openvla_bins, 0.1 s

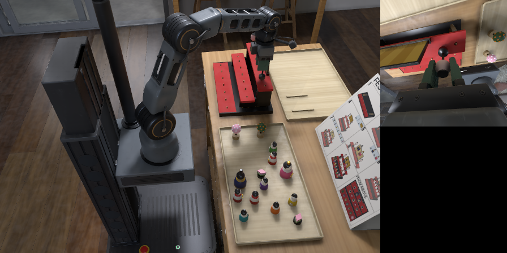R 276 -238 1275, 5 70 72, 2 72 -70, 27. Base. Camera 962, -6 -70 -72

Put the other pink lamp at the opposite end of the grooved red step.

128 129 129 128 128 128 57 128 128 128
